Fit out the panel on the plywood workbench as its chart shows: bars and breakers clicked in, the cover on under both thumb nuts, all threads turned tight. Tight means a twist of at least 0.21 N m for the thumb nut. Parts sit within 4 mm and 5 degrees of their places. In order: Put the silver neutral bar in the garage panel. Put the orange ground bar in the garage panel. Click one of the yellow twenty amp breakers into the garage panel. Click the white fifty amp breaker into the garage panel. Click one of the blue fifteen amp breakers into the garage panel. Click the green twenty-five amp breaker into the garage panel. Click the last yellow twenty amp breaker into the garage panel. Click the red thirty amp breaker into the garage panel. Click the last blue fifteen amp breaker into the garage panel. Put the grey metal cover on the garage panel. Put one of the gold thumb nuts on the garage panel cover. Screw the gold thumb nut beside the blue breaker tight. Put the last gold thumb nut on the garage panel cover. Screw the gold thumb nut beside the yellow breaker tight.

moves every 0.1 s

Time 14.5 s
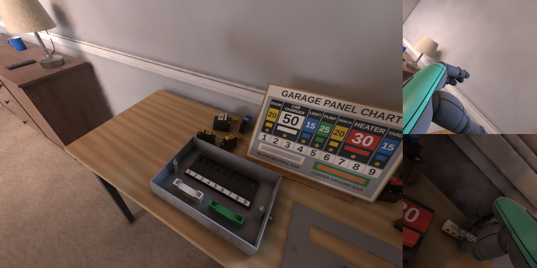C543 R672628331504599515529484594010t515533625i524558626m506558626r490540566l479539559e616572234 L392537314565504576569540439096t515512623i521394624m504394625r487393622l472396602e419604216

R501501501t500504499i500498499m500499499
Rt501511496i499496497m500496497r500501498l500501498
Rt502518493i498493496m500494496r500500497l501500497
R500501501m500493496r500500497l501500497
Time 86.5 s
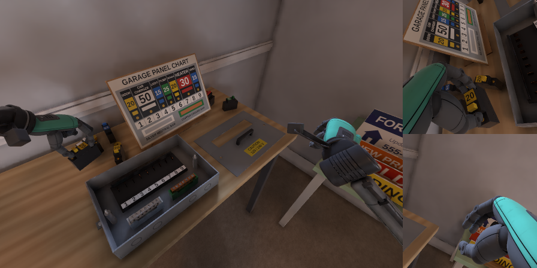C543 R581587340514584553563451561020t515529624i524564625m506565626r490540566l479539560e601590230 L410592335498600507453505412038t515479624i523426625m506426625r490457556l478458551e372553234

L522496482511470499500
L524500482509469497500
L525502483507468495500
L525504484504464493500e504524507
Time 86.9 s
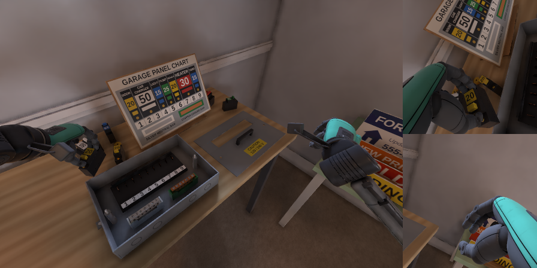C543 R581587340514584553563451561020t515529624i524564625m506565626r490540566l479539560e600590231 L419591329496598517494517402038t515479624i523426625m506426625r490457556l478458551e369542227

L525505484502461492500
L525506484497460493500
L524508485493461493500
L524511486489463494500
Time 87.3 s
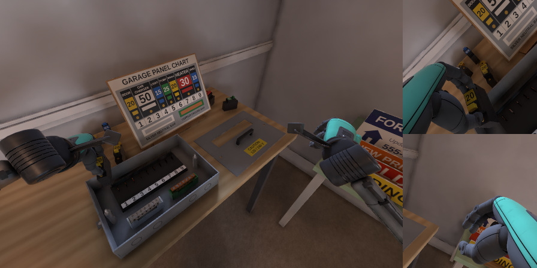C543 R581587340514584553563451561020t515529624i524564625m506565626r490540566l479539560e601590231 L429594322499599512547511412038t515479624i523426625m506426625r490457556l478458551e377565236

L521517489487469496500
L514526493490481498500
L506532496
L501528498
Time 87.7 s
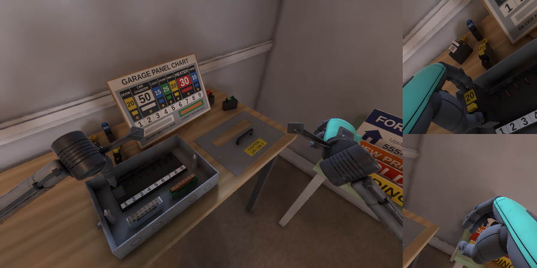C543 R581587340514584553563451561020t515529624i524564625m506565626r490540566l479539560e600590230 L434604319501600501566500425038t515479624i523426625m506426625r490457556l478458551e387578245

L500518499
L500508500
hold
hold
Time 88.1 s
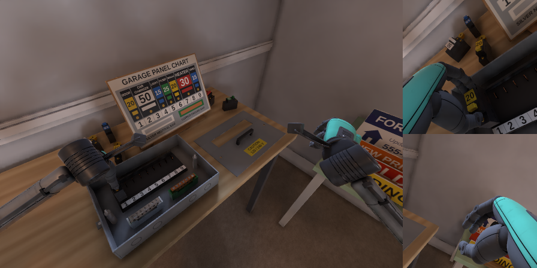C543 R581587340514584553563451561020t515529624i524564625m506565626r490540566l479539560e600590230 L434607319501600501566500425038t515479624i523426625m506426625r490457556l478458551e388579244

hold
L499503500
L498505501t503465488i499519495m500517495
L499506501t503463487i499520495
L500506501t503462486i498520494m499518494e497497500
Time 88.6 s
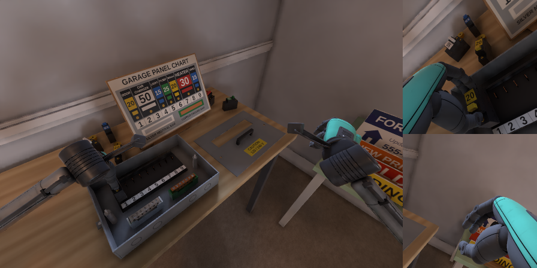C543 R581587340514584553563451561020t515529624i524564625m506565626r490540566l479539560e601590230 L433608319500600501566500425038t515479624i524427625m507426625r490457556l478458551e387579243

L500507500
L500507500
L500509499500500499500t504463487
L500510500
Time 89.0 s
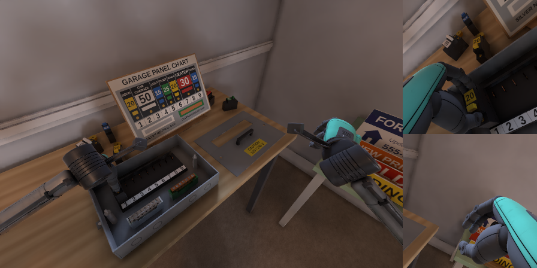C543 R581587340514584553563451561020t515529624i524564625m506565626r490540566l479539560e601590230 L434611319501600501565500424038t514479624i523427625m506426625r490457556l478458551e387579243

L500513500
L500515500t504465488i498518496m500516495
L500518499
L499522499
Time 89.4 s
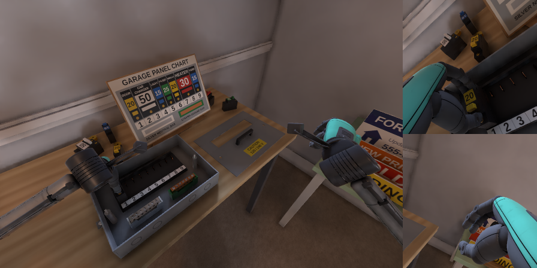C543 R581587340514584553563451561020t515529624i524564625m506565626r490540566l479539560e600590231 L433613321501600502566501424038t514479624i523427625m506426625r490457556l478458551e387580242

L499522499i499519495m500517494
Lt505463487m500518494
hold
L500520499
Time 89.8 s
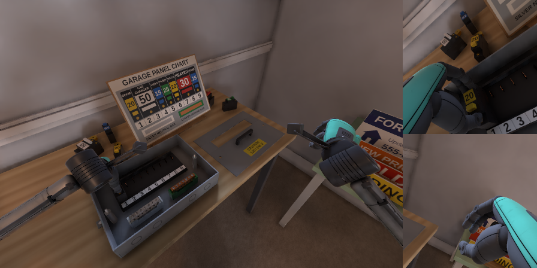C543 R581588340514584553563451561020t515529624i524564625m506565626r490540566l479539560e600590231 L433614321502600503566501425037t515480624i524427625m507427624r490457556l478458551e387580243

L500514499
L500507499
L500501499
L500497499
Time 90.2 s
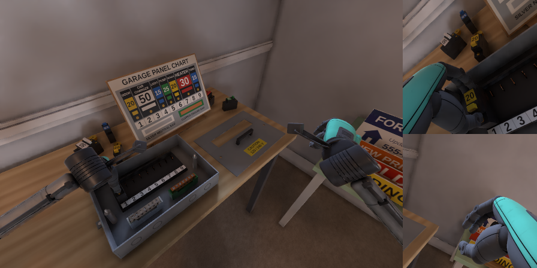C543 R581587340514584553563451561020t515529624i524564625m506565626r490540566l479539560e600590230 L433613320502600501566500425038t515480624i524427625m507427624r490457556l478458551e387579242

L501496499
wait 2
Lt503464487
Lt503465488m498517494
L500498500t501482496i499510498m499509498
L500499500t501500500i500500501m501500500
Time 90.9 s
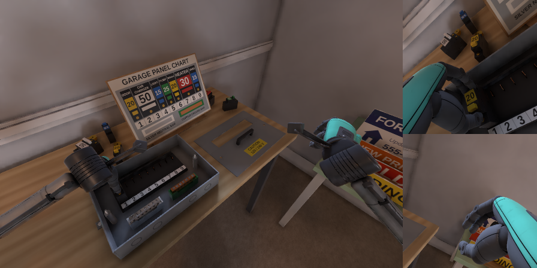C543 R581587340514584553563451561020t515529624i524564625m506565626r490540566l479539560e601590230 L433612319501600501565500424039t515480624i524427625m506426625r490457556l478458551e387580242

L500497499t500501500i500499500m501499500
L500492499t500501500i500498500m500498500
L500483500t500501499i500498499
L500474500t500502500i500498500m500498500
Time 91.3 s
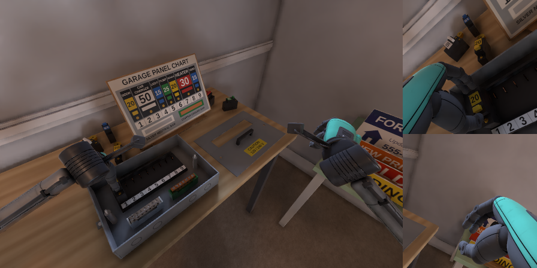C543 R581587340514584553563451561020t515529624i524564625m506565626r490540566l479539560e601590231 L433607320501600501565500424043t515482624i524424625m507424625r490457556l478458551e387579243

L494470505505505502500t500508500i500493500m500492500r500501502l500500502
L484473514513514505500t500512500i499488500m500487500r500502506l501502505e477473488
L473482523518522508500t500515500i499485500m499485500r500501504l501504505e466459472
L466493530520527509500t500510500i500491500m499491500r500503504l501502505e464448463
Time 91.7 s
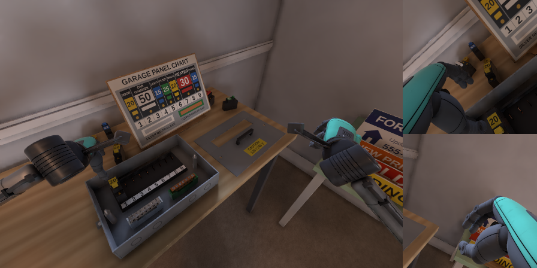C543 R581587340514584553563451561020t515529624i524564625m506565626r490540566l479539560e600590230 L426597327496598519548519414072t515496624i524409626m507409625r490459561l479461556e380570239

L462503535517531511500i500496500r500502504l500500503
L459511540511534513500l500500503
L460513540503533512500
L462511537497529510500r500499501
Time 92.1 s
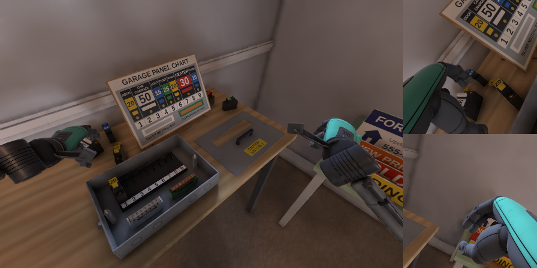C543 R581587340514584553563451561020t515529624i524564625m506565626r490540566l479539560e601590230 L410600342492594532503532405076t515499624i524408626m506407625r490461564l478461559e372554230

L465507534494526507500r500499501
L467506532491523505500r500499501
L470506531487521502500
L473507529485520500500r500500501
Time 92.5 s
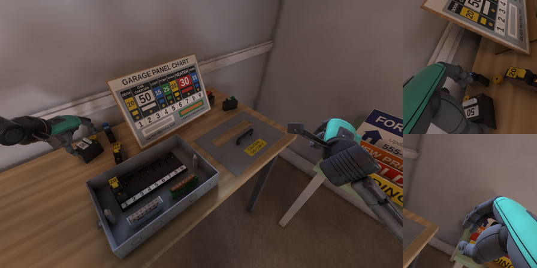C543 R581587340514584553563451561020t515529624i524564625m506565626r490540566l479539560e601590231 L398603354495598519472517406077t515499624i524408626m506407625r490460565l479461559e373555238

L477507526485519498500
L481507522485517498500
L486506516489513499500
L491505510493509499500
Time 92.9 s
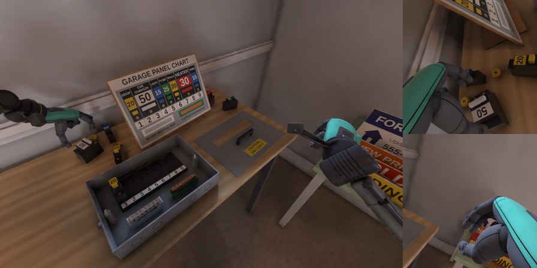C543 R581587340514584553563451561020t515529624i524564625m506565626r490540566l479539560e601590230 L391605361500600502452502412076t515499624i524408626m506407625r490460566l479461559e382560256

L495504504
L498502501499501500500
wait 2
L500501500
L499507500t500494500i500504500m500505500
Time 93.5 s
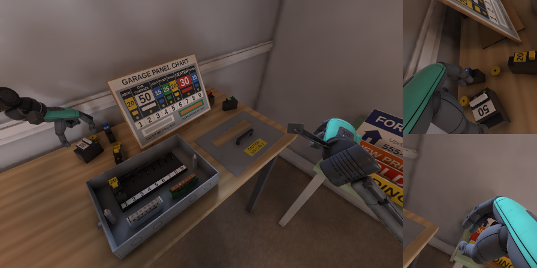C543 R581587340514584553563451561020t515529624i524564625m506565626r490540566l479539560e601590230 L390605362500600500450500413077t515499624i524408626m506407625r490460566l479461559e384560259

L498521501t500488500i500509500m500511500
L498530501499499501500t500487500i500511500m500512500
L499527501t500488500i500511500m500512500
L500517501t500490500i500511500m500512500
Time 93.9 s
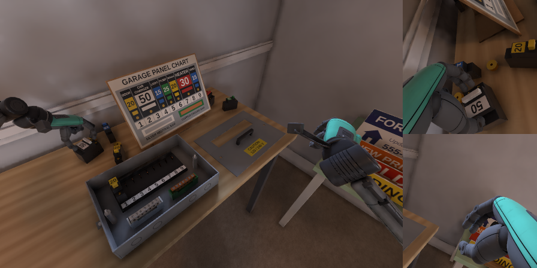C543 R581587340514584553563451561020t515529624i524564625m506565626r490540566l479539560e601590230 L390614362500600499451499413050t515485624i524419626m506420625r490460566l479461559e386563260

Lt500491500i500511500m500507500
L500502501t500503500i500506500m500505500
Lt500498499i500502499m500503499
L501502501t501486497i499506498m500507497r500500498l500500498
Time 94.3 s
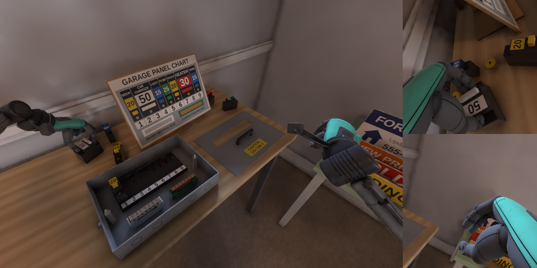C543 R581587340514584553563451561020t515529624i524564625m506565626r490540566l479539560e600590231 L390616363499600499451499413042t515484624i524427626m506427626r490460566l479461559e386564261

Lt502473494i499510497m500510496r500500497l501500497
Lt502471493i499512497m500512496r500500497
Lt502471492i499513497m500513496r500500497l501499497
Li498514497m499514496r500500497
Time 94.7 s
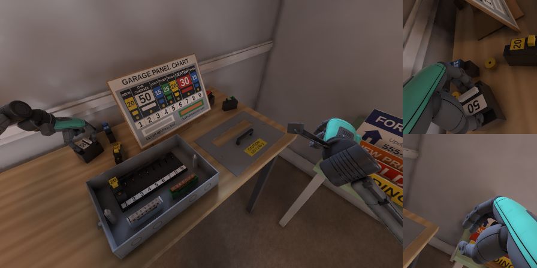C543 R581587340514584553563451561020t515529624i524564625m506565626r490540566l479539560e601590231 L390616363499600499451499413038t515481624i524428625m507428625r490460562l479461556e386564261

L500500500r500500497l500500498
L500496500r500500497l500500498
L500491500501501500500e495493498
L504479497503504501500t502472493r500499497l500499498
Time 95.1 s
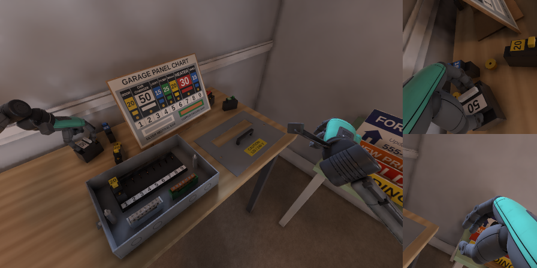C543 R581587340514584553563451561020t515529624i524564625m506565626r490540566l479539560e601590230 L390614363499600499451499413038t515481624i523427625m506427625r490460559l479460553e386563260

L508470493505509503500
L517461486510517506500
L525459480514525508500r499499499l500499499
L532461475516531509500
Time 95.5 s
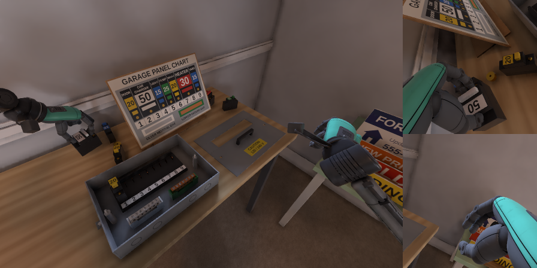C543 R581587340514584553563451561020t515529624i524564625m506565626r490540566l479539560e601590230 L396600359493599513433505426038t515481624i523428625m506428625r490459557l478459552e380559253

L534467474515534510500
L535478473512536511500t502472492r500498499
L536488473508537511500
L538495473504537511500
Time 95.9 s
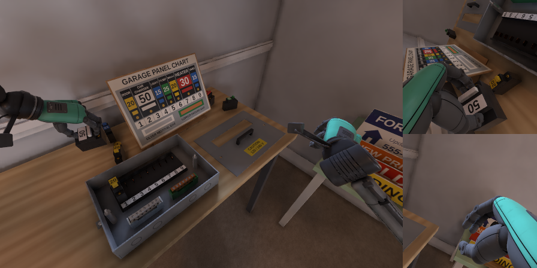C543 R581587340514584553563451561020t515529624i524564625m506565626r490540566l479539560e601590231 L409590349490593534406502466038t515481624i523428625m506428625r490457556l478459551e376556246

L538499473500538511500e504499511
L538500474495538510500e508501520
L537500475492538509500
L536501476488537507500
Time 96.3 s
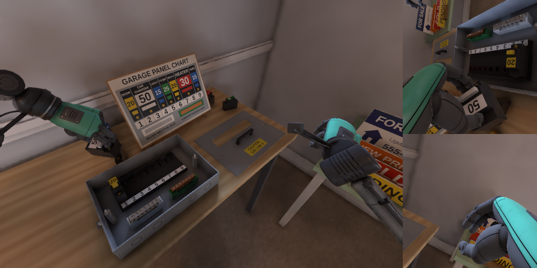C543 R581587340514584553563451561020t515529624i524564625m506565626r490540566l479539560e601590231 L422590340494593536401489510038t516481624i523428625m506428625r490457556l478459551e379557252

L535501478484536505500
L533502480481535504500
L532504481479533504500e533499543
L526514485482527503500e527494534
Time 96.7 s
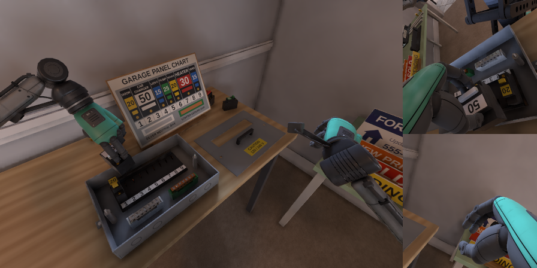C543 R581587340514584553563451561020t515529624i524564625m506565626r490540566l479539560e601590230 L438591329501599513422492562038t515481624i523428625m506428625r490457556l478459551e389559267

L519524490486519502500e519493524
L510534494492510501500e511499512
L504535497
L500528499
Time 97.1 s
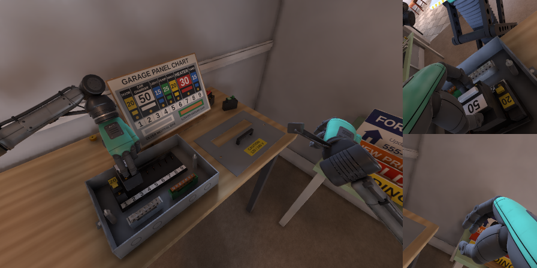C543 R581587340514584553563451561020t515529624i524564625m506565626r490540566l479539560e600590230 L443602326500600500435500576038t515481624i523428625m506428625r490457556l478459551e395559273

L499519499
L500509500
hold
Lt501472492i499514497
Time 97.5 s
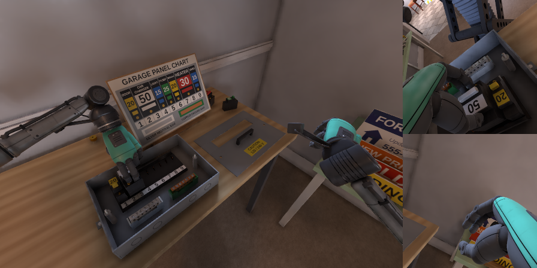C543 R581587340514584553563451561020t515529624i524564625m506565626r490540566l479539560e601590230 L443608326500600500435500576038t515481624i523428625m506428625r490457556l478459551e395561273

hold
hold
L497500498501501499500t502468490i499516496m500516494
L495500497501502499500t502464488i498518495m500518493
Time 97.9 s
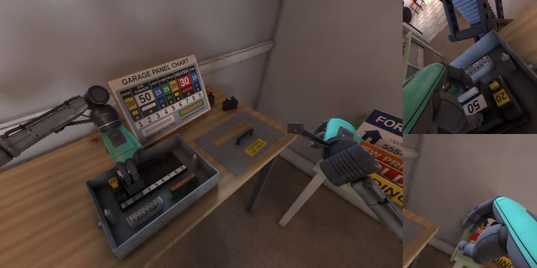C543 R581587340514584553563451561020t515529624i524564625m506565626r490540566l479539560e601590230 L443607326500600500435500576038t515481624i524428625m506427625r490457556l478459551e395561273

L495502498
L498504499
L500507500t503465488
L500508500t503466489i499517496m499517494
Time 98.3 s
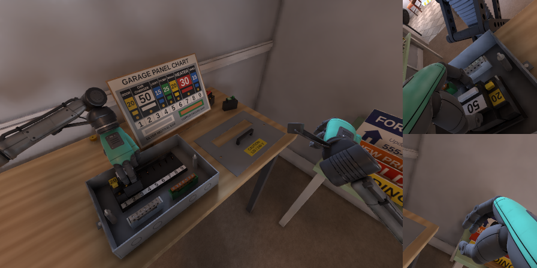C543 R581587340514584553563451561020t515529624i524564625m506565626r490540566l479539560e601590230 L441608325501600501436500577038t514480624i523428625m506427625r490457556l478459551e394561272

L500509500t503467490i499516496
L500510500t503468490
L500512500t503469491i498515497m500516495
L501515499t502470491m500515495
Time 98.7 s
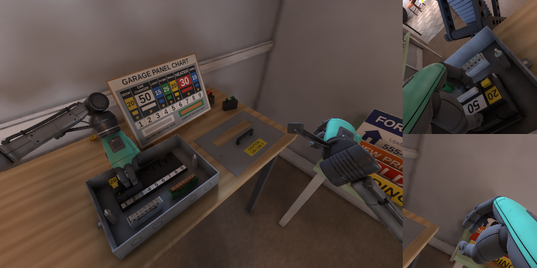C543 R581587340514584553563451561020t515529624i524564625m506565626r490540566l479539560e601590230 L441613326501600501436500577038t515481624i524428625m506427625r490457556l478459551e395562272

L500516499t502471492i498514497
L500520500t502472492i498515496
L499521500t503468491i498517496m499516495
Lt504463488i498518495m499517494
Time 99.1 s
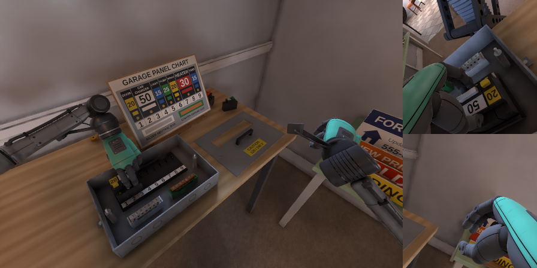C543 R581587340514584553563451561020t515529624i524564625m506565626r490540566l479539560e600590231 L441613327501600501436500577038t515482624i524429625m506429625r490457556l478459551e395563273

Lt504461487i498519495m499518494
L499519501
L499512500
L499505500
L500500500
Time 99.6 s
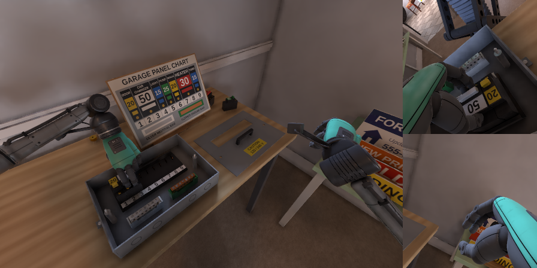C543 R581587340514584553563451561020t515529624i524564625m506565626r490540566l479539560e600590231 L441613326501600501436500577038t515481624i525429625m506428625r490457556l478459551e395563272

L500495500500500500500
L500495500t503463488i497519495
L500495500t503465489i497518495m499518493
Lt502469491i498517496m499517494
Lt502471492i498516496m499515494
Lt502473493i498515496m500514495
L500497500t501486498i499507499m500507498
L500498500t500499500i501500500m500501500
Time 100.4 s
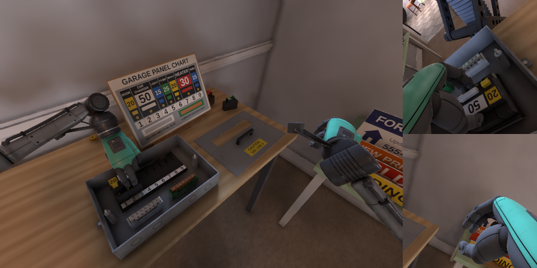C543 R581587340514584553563451561020t515529624i524564625m506565626r490540566l479539560e601590230 L441612325501600501436500577039t515481624i524428626m507427626r490457556l478459551e395563271

L500495500t500501500i500499500m500499500
L500490500t500501499i500499499m500499499
L500482500t500501499i500499499m500499499e496490502
L499473500500499500500t500503500i500497500m500498500e494487502
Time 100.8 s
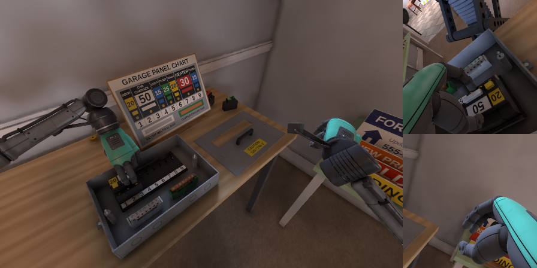C543 R581587340514584553563451561020t515529624i524564625m506565626r490540566l479539560e601590231 L441609326501600501436499577042t515483624i524426625m506426625r490457556l478459551e394561272

L496470505503492499500t500507500i500492500m500492500r500501502l501502503
L490474513508479498500t500510500i500488500m500488500r500502506l501502506
L485484519512469497500t500513500i500485500m500484500r500501504l500501504
L482492521514464496500m500490500r500503504l500500502
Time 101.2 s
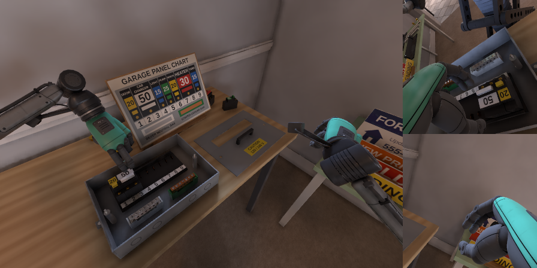C543 R581587340514584553563451561020t515529624i524564625m506565626r490540566l479539560e600590230 L438597330501599511419494559066t515493624i524413625m507413626r490459561l479461556e388557267

L482499523513463495500r500502504l500500502
L482501524513462494500
L482503525511462492500e482494470
L482504525510462490500r500499501l500500502e484494472
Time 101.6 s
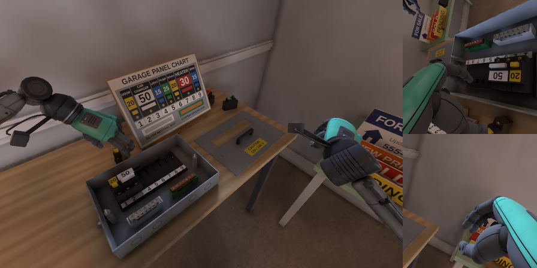C543 R581587340514584553563451561020t515529624i524564625m506565626r490540566l479539560e601590230 L431596341498596528401495510076t515499624i524408625m507408626r490461564l478461558e380556255

L481506526509463488500r500499501e487495475
L481509526508463487500r500499501
L481508527506463485500r500500501l501500501
L481508527504463484500
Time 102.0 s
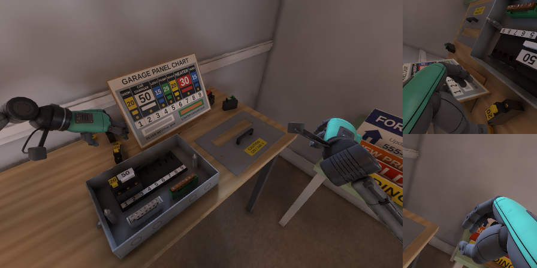C543 R581587340514584553563451561020t515529624i524564625m506565626r490540566l479539560e601590231 L424598350498593536407511466076t515499624i524408625m507408626r490460565l478461559e376555247

L481507527502463483500
L481507527499464483500
L481507527497464482500
L481506528496464482500
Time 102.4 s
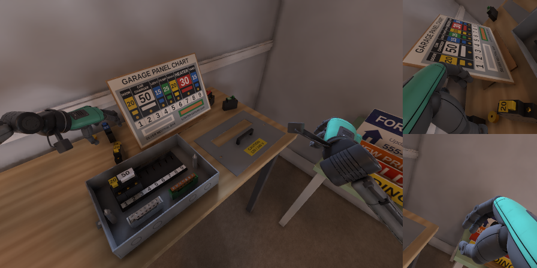C543 R581587340514584553563451561020t515529624i524564625m506565626r490540566l479539560e601590231 L415600362502593536445531423076t515499624i524408625m507408626r490460566l479461560e376556247

L481506528494464483500
L481505528493464484500
L481506528491464485500
L481507527490463486500
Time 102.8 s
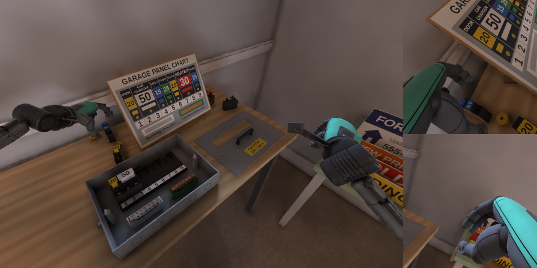C543 R581587340514584553563451561020t515529624i524564625m506565626r490540566l479539560e601590231 L408601373509595529495530405076t515499624i524408625m507408626r490460566l479461560e381561253

L482507527488464487500
L483507526487465488500
L485507523488468490500
L487506519489473492500
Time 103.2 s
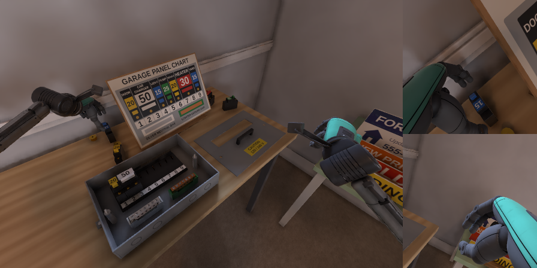C543 R581587340514584553563451561020t515529624i524564625m506565626r490540566l479539560e601590230 L401603382515597519544511411076t515499624i524408625m507408626r490460566l479461560e391565267

L490505514492480494500
L494505509495487496500
L497505505497493499500
hold
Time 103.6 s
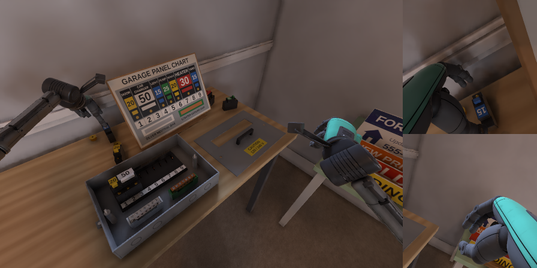C543 R581587340514584553563451561020t515529624i524564625m506565626r490540566l479539560e601590230 L398605386518597514561500421076t515499624i524408625m507408626r490460566l479461560e398563274

hold
L500502499500500500500
hold
L500504500t500496500i500503500m500503500
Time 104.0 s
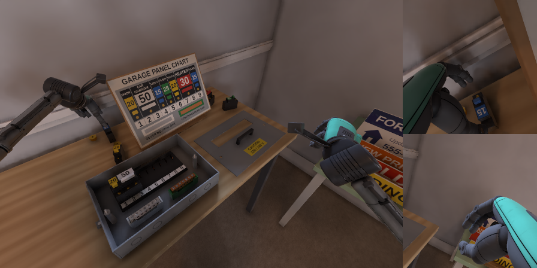C543 R581587340514584553563451561020t515529624i524564625m506565626r490540566l479539560e601590230 L398605386518597514562500421076t515499624i524408625m507408626r490460566l479461560e398563275

L500516500t500490500i500509500m500508500e501500500
L500529500500501500500t500487500i500512500m500512500e503504500
L500530500t500488500i500512500m500512500
L500522501500501500500t500489500i500512500m500512500
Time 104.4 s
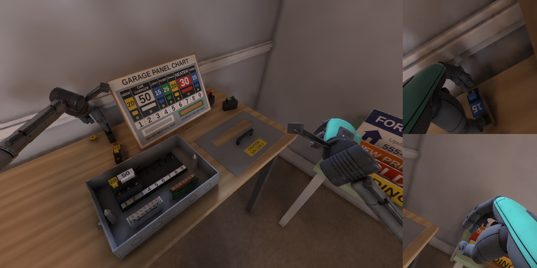C543 R581587340514584553563451561020t515529624i524564625m506565626r490540566l479539560e601590231 L398612387518597514561500421055t515488624i524418625m507418626r490460566l479461560e400565275

L500511501t500490500i500511500m500511500
L500505500t500496500i500505500m500506500
L500503500i499502500m500502499
Lt501486497i499507498m499507497r500499498l500500498
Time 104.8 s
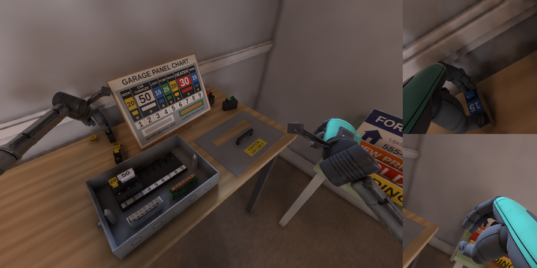C543 R581587340514584553563451561020t515529624i524564625m506565626r490540566l479539560e600590231 L398615387518597514561500421041t515483625i524427626m507427626r490460566l479461560e400566275

Lt502475494i498512497m499511496r500500497
Lt502472493i498513497m499513496r500500497l501500497
Lt502471492i499515497m500514496r500500497
Lr500500497l501500498
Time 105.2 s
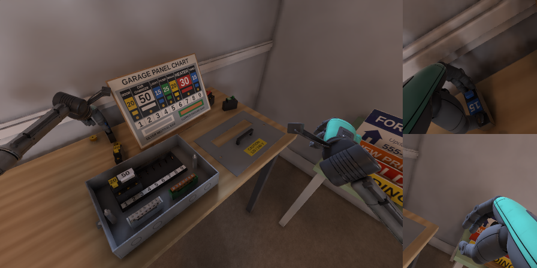C543 R581587340514584553563451561020t515529624i524564625m506565626r490540566l479539560e600590231 L398616387518597514561500421038t516481624i523428625m506428625r490460563l479461557e400566275

Lr500500497l500500498
L499499500r500500497l500500498
L499494500
L499482501r500499497l500499498
